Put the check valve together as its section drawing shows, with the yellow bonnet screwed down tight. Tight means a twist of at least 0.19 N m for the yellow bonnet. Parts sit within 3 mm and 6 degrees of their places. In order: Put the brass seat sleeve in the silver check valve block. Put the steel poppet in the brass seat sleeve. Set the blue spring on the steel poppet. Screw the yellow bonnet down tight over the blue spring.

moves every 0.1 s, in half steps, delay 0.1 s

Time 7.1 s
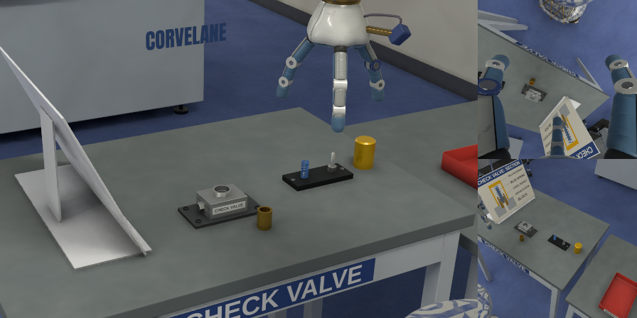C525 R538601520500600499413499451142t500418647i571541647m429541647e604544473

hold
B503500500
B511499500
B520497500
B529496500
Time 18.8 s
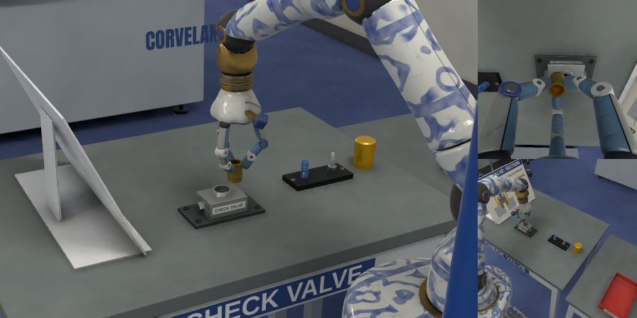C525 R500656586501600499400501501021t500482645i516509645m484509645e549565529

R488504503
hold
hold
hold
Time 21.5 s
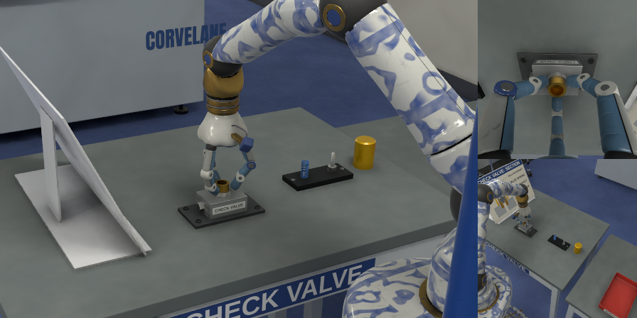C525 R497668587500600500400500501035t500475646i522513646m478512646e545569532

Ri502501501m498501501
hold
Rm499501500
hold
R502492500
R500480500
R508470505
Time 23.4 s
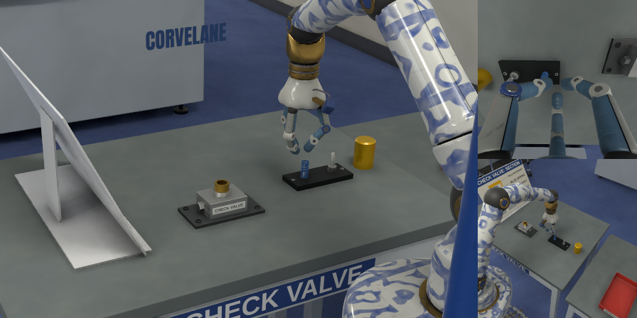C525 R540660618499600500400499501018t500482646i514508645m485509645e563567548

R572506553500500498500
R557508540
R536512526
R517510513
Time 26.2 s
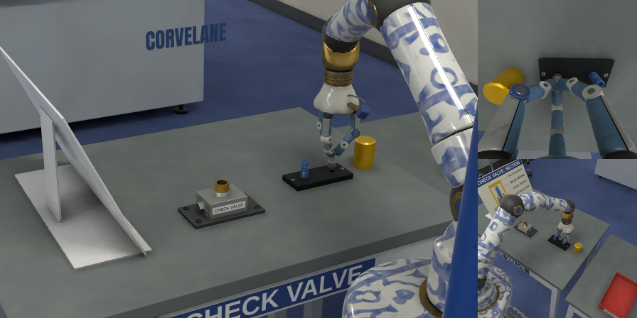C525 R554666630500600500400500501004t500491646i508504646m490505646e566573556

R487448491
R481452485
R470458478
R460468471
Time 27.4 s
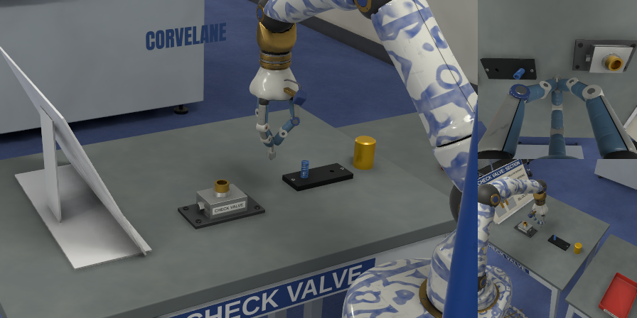C525 R516652601500600500400500501003t500491646i508504646m490505646e556563535

R418502439
R422504441
R439508454
R460512471
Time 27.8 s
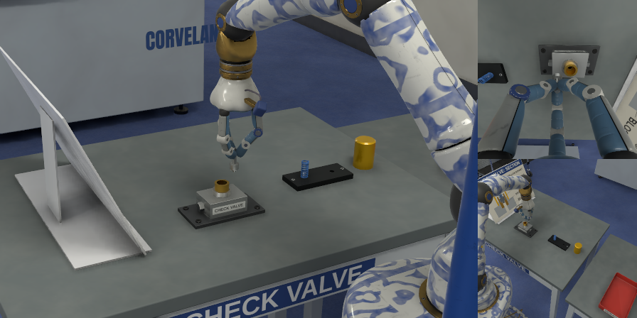C525 R500653589500600500400500501003t500491646i508504646m490505646e550564530

R479510485
hold
hold
hold
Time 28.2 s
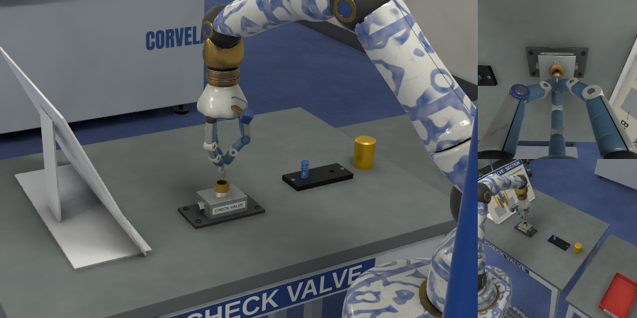C525 R497655587500600500400500501003t500491646i508504646m490505646e548565530

hold
R500508500
R500514500
R500516500
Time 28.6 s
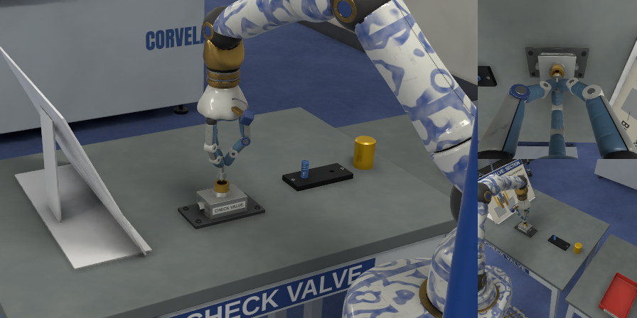C525 R497657587500600500400500501003t500491646i508504646m490505646e548566530

R502516500
R502518500
R500520500
R500520500
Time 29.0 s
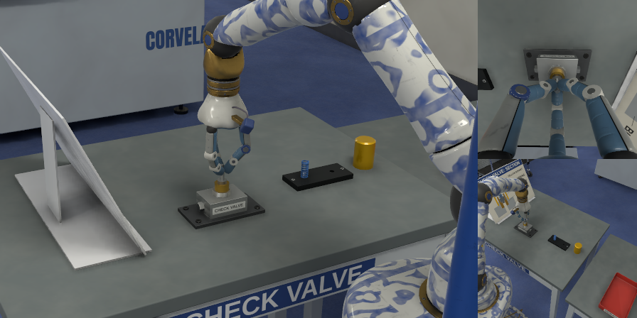C525 R497661587500600500400500501003t500491646i508504646m490505646e547567531

R500518498
R500510498
hold
R500502500
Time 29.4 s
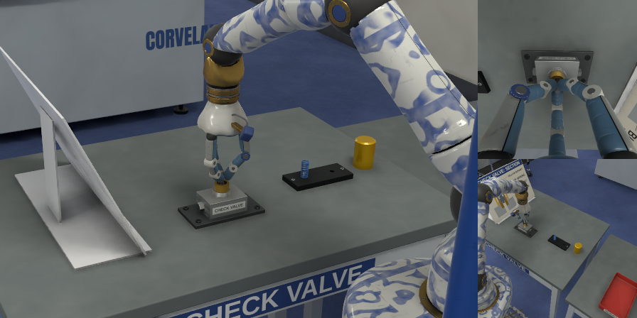C525 R497663587500600500400500501003t500491646i508504646m490505646e547567531

hold
Rt500507496i490495494m510494494
Rt500502499i496498498m504498498
Rt500499500i501500500m499500500
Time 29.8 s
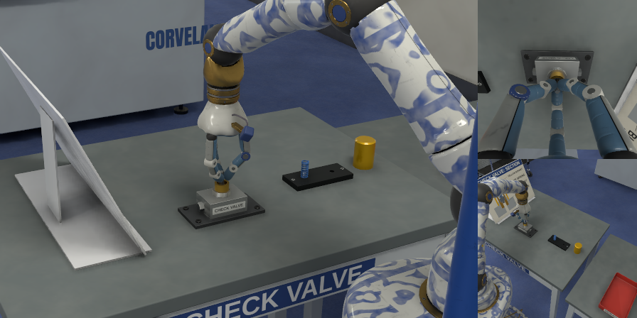C525 R497663587500600500400500501004t500490646i508504646m490505646e547567531

Rt500499500i501501500m499501500
Rt500499500i502501500m499501500
Rt500498500i502501500m498501500
Rt500494500i506504500m495503500
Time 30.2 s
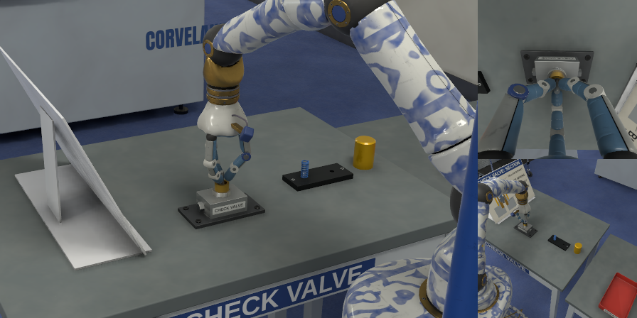C525 R497663587500600500400500501009t500488646i510505647m488506646e547567531

Rt500494500m495503500
Rm497502500
Rt500498500
Ri501501500
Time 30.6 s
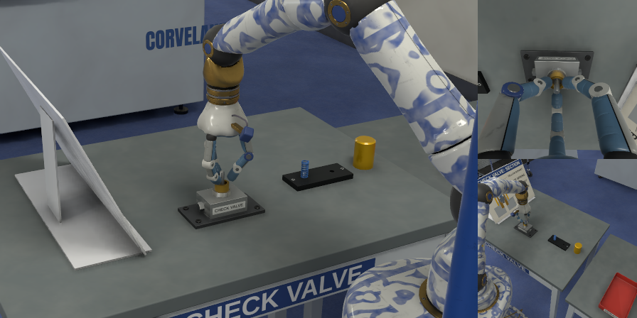C525 R497663587500600500400500501020t500482646i515509647m484509646e547567531

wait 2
R500484500t500495500i505503500m496503500
R504470502
R519466515i504502500
R536470530e514490503
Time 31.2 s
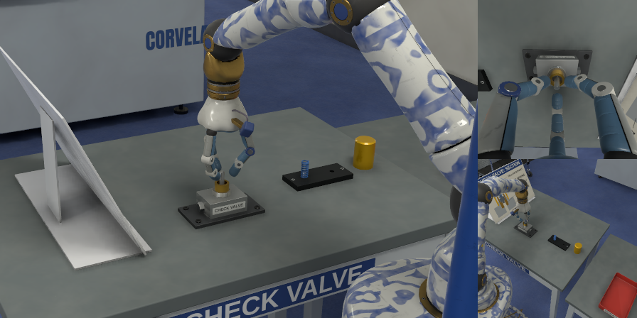C525 R498659587500600500400500501029t500478646i519511646m481511646e549566531

R557486548
R574502561
R583510569
R583514569
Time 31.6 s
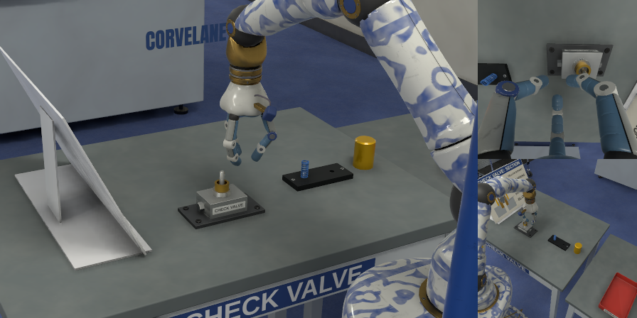C525 R512657599499600500400499501030t500477646i520512647m480512646e554565536

R581516567
R581516567
R578516565
R570518558
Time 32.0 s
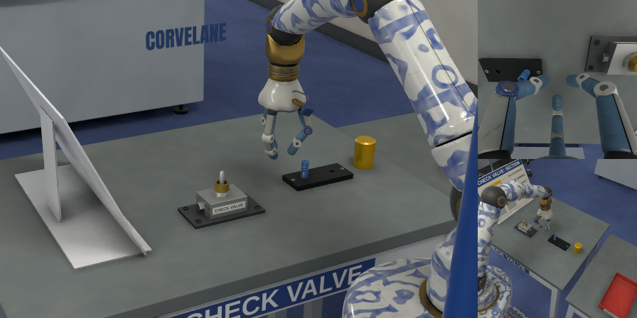C525 R530661614499600499400499501030t500477646i520512647m480512646e559568546

R549518541
R528518522
R511510509
R504504502
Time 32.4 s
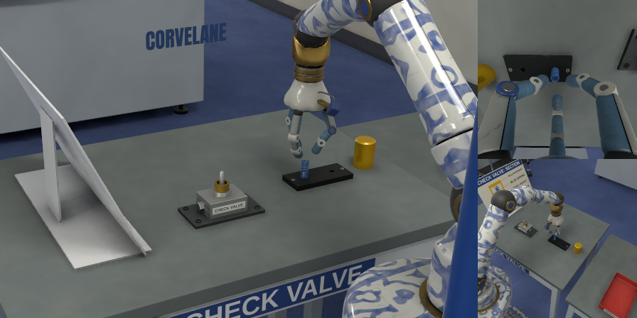C525 R539665622499600500400499501030t500477646i520512647m480512646e562571551

hold
hold
R498512498
R500526496t500502500i498499500m502499500e486510503
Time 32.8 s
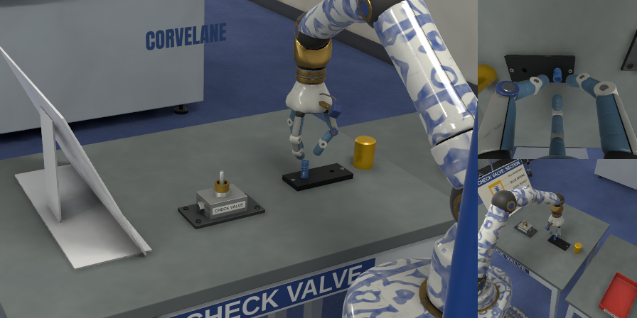C525 R539665622499600500400499501030t500477646i520512647m480512646e561571551

R500532498t500505500i496498500m504498500e486512505
R500528500500500498500
R500518500t500505500i496497500m504498500
Rt500505500i496497500m504498500
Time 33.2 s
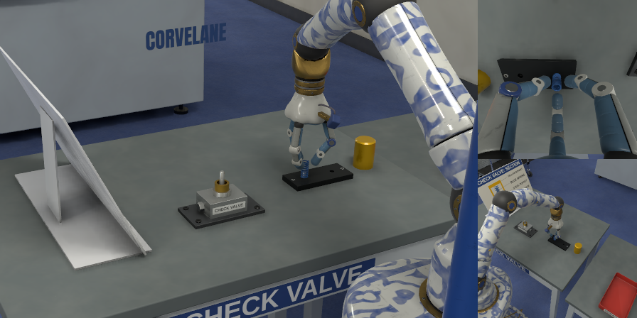C525 R539672622500600500400500501023t500481646i517510647m483510646e559573552

Ri496497500m504498500
Rt500505500i495498500m504497500
Rt500505500i495498500m504497500
Rt500501499i498499499m501499499
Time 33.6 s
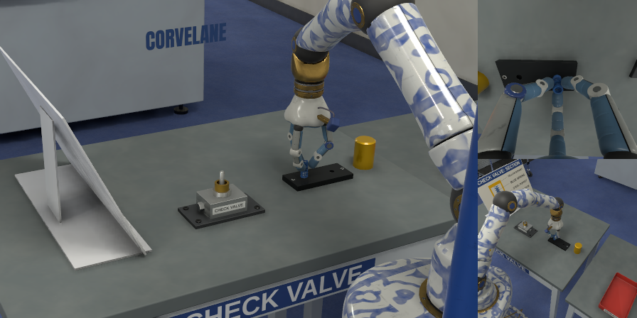C525 R539672622500600500400500501013t500486647i513507647m486508647e559573552

Rt500504497i494496496m507496496
Rt500508495i489493492m512493492
R500498500t500510495i487492492m514492492
R500486500i487493493
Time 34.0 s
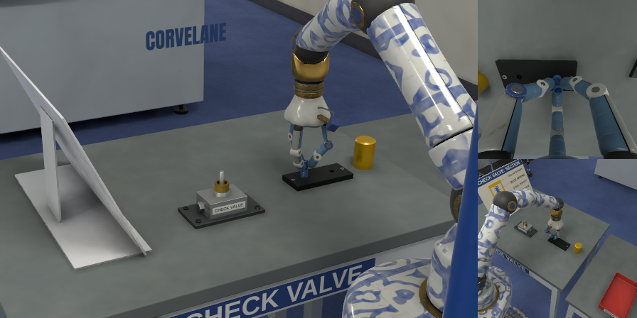C525 R539672622500600500400500501011t500487646i512506646m487507646e559573552

R500470498m513493493
R494458494i488494493
R487454489
R477458479
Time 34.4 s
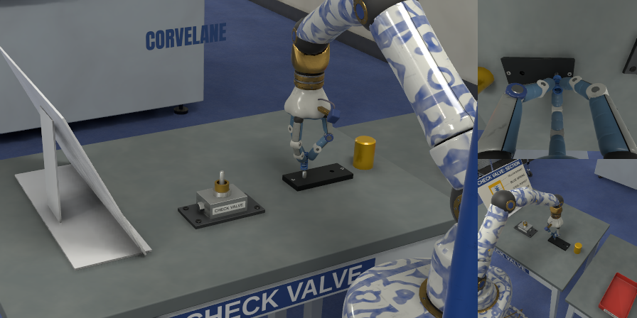C525 R538665621500600500400500501011t500487646i512506646m487507646e560570549

R464464470
R447468457
R434472446
R426474439
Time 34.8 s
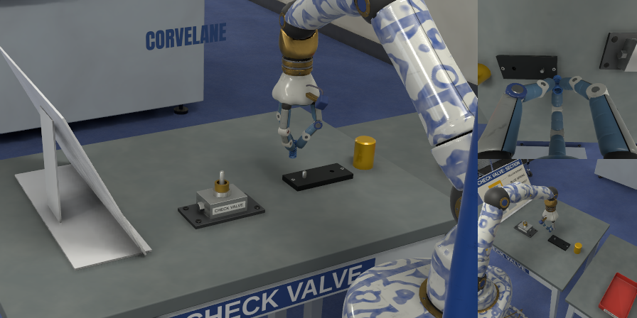C525 R528657613500600500400500501011t500487646i512506646m487507646e558566542

R422476437
R420478435
R420480435
R424482439500500502500
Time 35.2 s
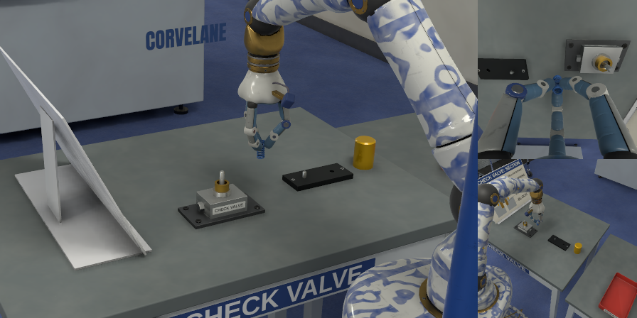C525 R511652598501600500400501501011t500487646i512506646m487507646e553564533

R430486444
R449496459
R470506476
R487504489e489504491
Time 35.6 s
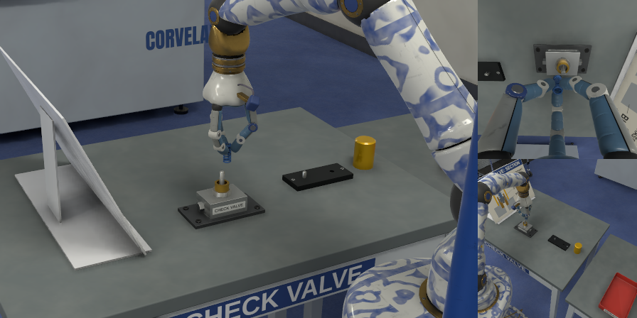C525 R498650587500600500400500501011t500487646i512506646m487507646e550564530

hold
hold
R502500502
hold
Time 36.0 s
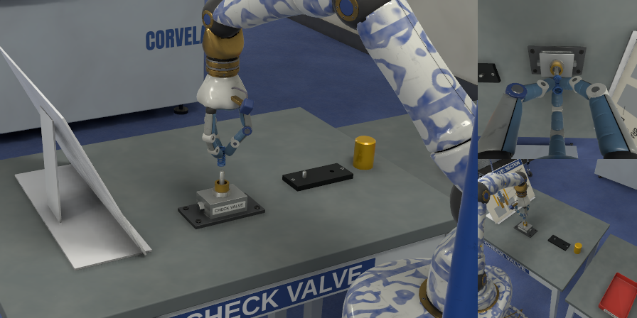C525 R497650587500600500400500501010t500487646i512506646m487507646e549564529

hold
R500508500
R502516502
R502520502
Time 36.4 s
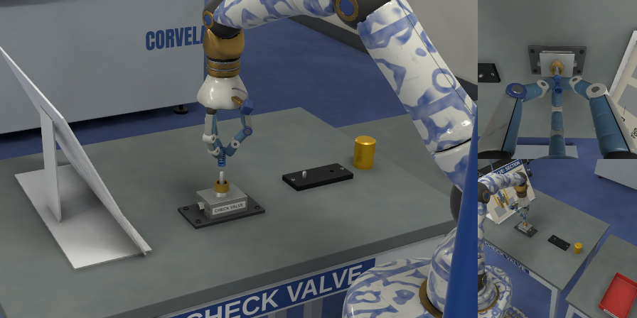C525 R497652587500600500400500501010t500487646i512506646m487507646e549565529

R500522500i488495494m514494493
R500526500
R500530500
R500528500
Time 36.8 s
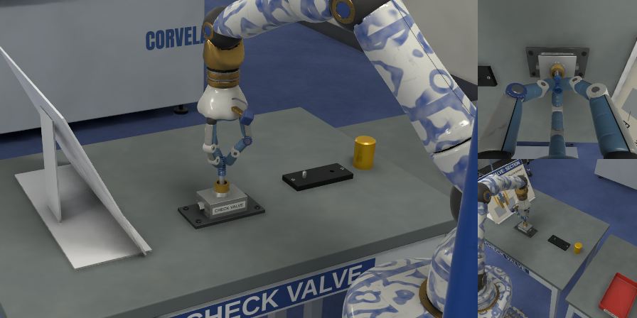C525 R497657587500600500400500501011t500488646i512506646m488507646e547566530

R502524498
R500514500
R500504500
hold
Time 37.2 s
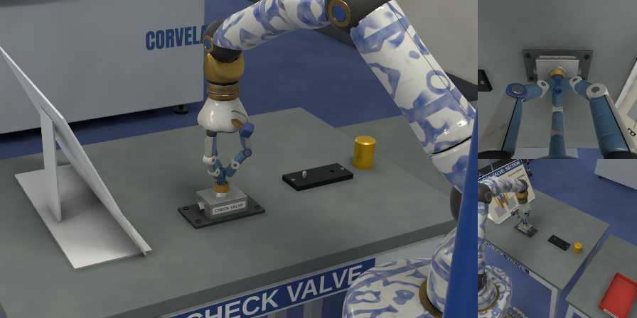C525 R497661587500600500400500501011t500488646i512506646m488507646e547567531

hold
Rt500507497i491495496m510495495
Rt500502499i497498499m504498499
Rt500499500i501500500m499500500
Rt500499500i501501500m499501500
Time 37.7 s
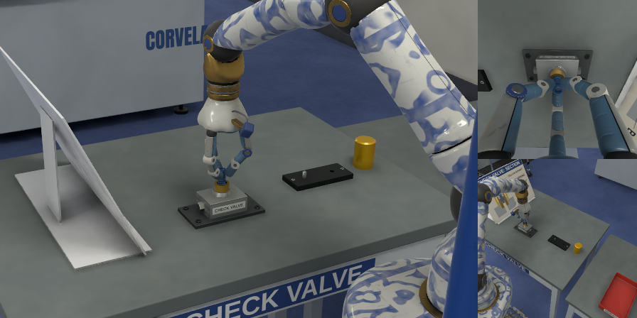C525 R497661587500600500400500501012t500487646i512506646m487508646e547567531

Rt500498500i501501500m499501500
Rt500498500i502502500m498501500
Rt500494500i504503500m495503500
Ri504503500
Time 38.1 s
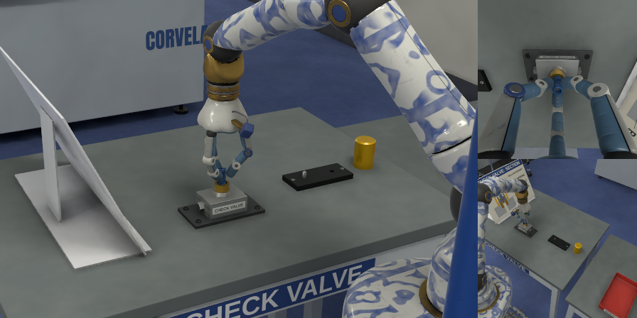C525 R497662587500600500400500501017t500484646i514508646m485509647e546567531

Rt500496500m497502500
Ri502501500
Rt500499500
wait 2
R500486500t500494500i505503500m495503500
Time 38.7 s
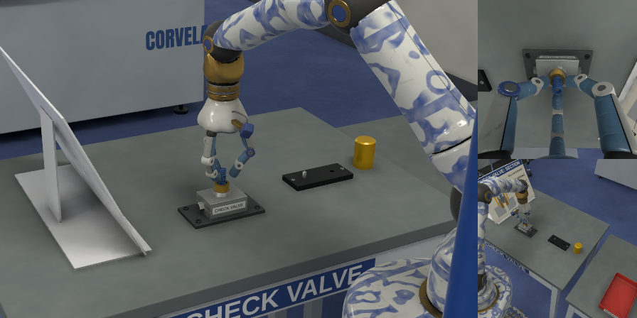C525 R497662587500600500400500501026t500479646i518510646m482511647e546567531

R502472502t500488500i510506500m490505500
R515466511500492500500t500484500i514508500m486508500
R532466524500484500500t500487500i512507500m488507500
R555478538500474498500
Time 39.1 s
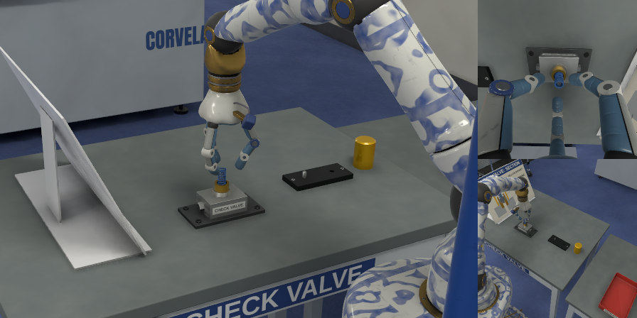C525 R499656589500600500400500497051t500465646i529516647m471517647e550565531

R574492551500464498500
R580500559498460500500
R580504559500458500500
R582506559500458498500
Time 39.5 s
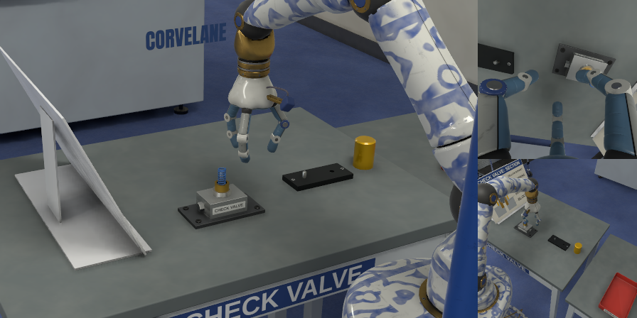C525 R515654600500600500405500469063t500460646i534520647m466520647e558563537

R582506559500458498500
R582508559500460500500e528506532
R582506559500460500500
R580506559500458498500
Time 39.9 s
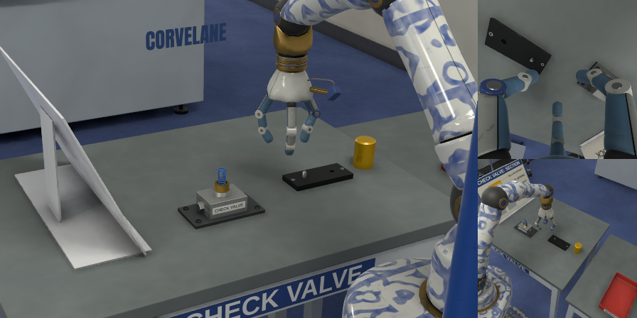C525 R533656614500600500419500441063t500460646i534520647m466520647e565565545

R580506559500458498500
R582506559500458500500
R582506559500460500500
R580506559502460500500
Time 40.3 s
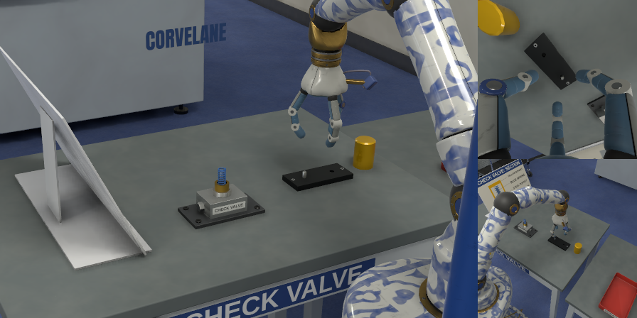C525 R552657627500600499443499418063t500460646i534520647m466520647e573569555

R580508559502458500500
R576510553500460500500
R567512550500464500500
R546514535502472500500
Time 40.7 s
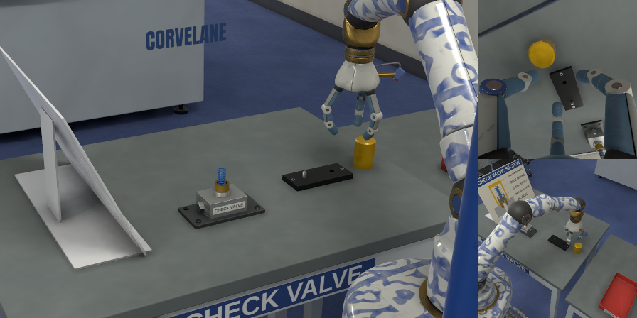C525 R569659640500600499471499404063t500460646i534520647m466520647e582577564

R525514518502482500500
R511508507502490498500
hold
hold
